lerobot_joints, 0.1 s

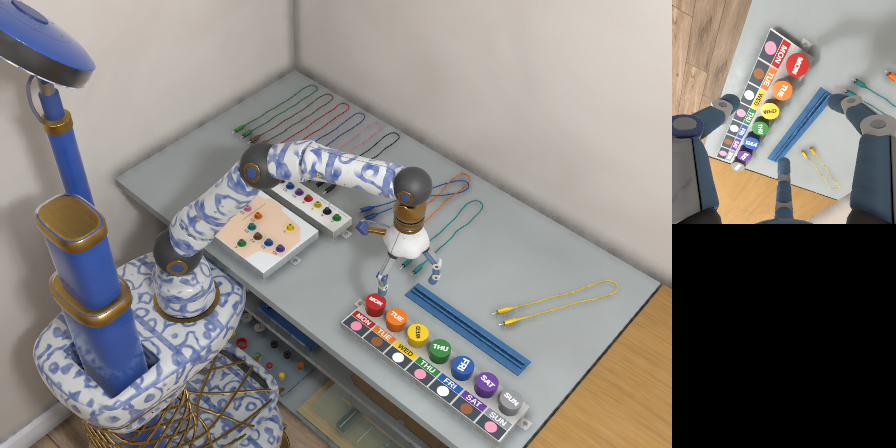R joints 43 33 -39 56 20 97 -74, 291 -459 194, 0 0 -100, 100 -2 0, 109, tips 0 -63 146, 54 31 147, -54 31 147. Torso joints 345. Base. Camera -625 -1068 1487, 52 45 -73, 67 -74 2
{"j1.pos": 43.2, "j2.pos": 32.7, "j3.pos": -38.5, "j4.pos": 56.1, "j5.pos": 19.9, "j6.pos": 96.9, "j7.pos": -73.6, "grip.pos": 77, "thumb_x.pos": 0.0, "thumb_y.pos": -62.7, "thumb_z.pos": 146.5, "index_x.pos": 54.4, "index_y.pos": 31.2, "index_z.pos": 146.9, "middle_x.pos": -54.2, "middle_y.pos": 31.2, "middle_z.pos": 146.6, "t1.pos": 345.1, "forward.pos": 0.0, "left.pos": 0.0, "turn_left.pos": 0.0}

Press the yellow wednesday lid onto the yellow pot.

{"j1.pos": 41.0, "j2.pos": 28.7, "j3.pos": -39.2, "j4.pos": 59.3, "j5.pos": 17.7, "j6.pos": 97.9, "j7.pos": -73.3, "grip.pos": 77, "thumb_x.pos": 0.0, "thumb_y.pos": -62.9, "thumb_z.pos": 146.4, "index_x.pos": 54.6, "index_y.pos": 31.9, "index_z.pos": 146.7, "middle_x.pos": -54.2, "middle_y.pos": 31.1, "middle_z.pos": 146.4, "t1.pos": 345.0, "forward.pos": 0.0, "left.pos": 0.0, "turn_left.pos": 0.0}
